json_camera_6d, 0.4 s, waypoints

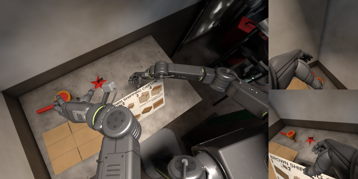R -6 -24 821, -46 77 45, -52 -64 57, 52, tips 13 6 105, 18 71 105, 3 71 105, -10 72 102, -22 72 92. L -174 15 419, -32 -43 84, 94 -23 24, 81, tips 13 10 103, 18 -89 104, 3 -89 105, -11 -90 102, -24 -88 86. Base. Camera 1821, 8 -34 -94
{"right": {"position": [-0.006, -0.024, 0.821], "rotation": [-0.719, -0.025, -0.694, -0.524, -0.637, 0.566], "gripper": 0.052, "thumb": [0.013, 0.006, 0.105], "index": [0.018, 0.071, 0.105], "middle": [0.003, 0.071, 0.105], "ring": [-0.010, 0.072, 0.102], "little": [-0.022, 0.072, 0.092]}, "left": {"position": [-0.174, 0.015, 0.419], "rotation": [-0.093, -0.870, -0.484, 0.942, -0.235, 0.241], "gripper": 0.081, "thumb": [0.013, 0.010, 0.103], "index": [0.018, -0.089, 0.104], "middle": [0.003, -0.089, 0.105], "ring": [-0.011, -0.090, 0.102], "little": [-0.024, -0.088, 0.086]}, "base": [0.000, 0.000, 0.000]}

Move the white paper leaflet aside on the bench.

{"right": {"position": [0.008, 0.023, 0.870], "rotation": [-0.719, -0.025, -0.694, -0.524, -0.636, 0.566], "gripper": 0.042, "thumb": [0.013, 0.011, 0.105], "index": [0.018, 0.065, 0.105], "middle": [0.003, 0.066, 0.105], "ring": [-0.010, 0.066, 0.102], "little": [-0.023, 0.067, 0.092]}, "left": {"position": [-0.174, 0.015, 0.420], "rotation": [-0.092, -0.870, -0.484, 0.942, -0.234, 0.241], "gripper": 0.081, "thumb": [0.013, 0.010, 0.103], "index": [0.018, -0.089, 0.104], "middle": [0.003, -0.089, 0.105], "ring": [-0.011, -0.090, 0.102], "little": [-0.024, -0.088, 0.086]}, "base": [0.000, 0.000, 0.000]}
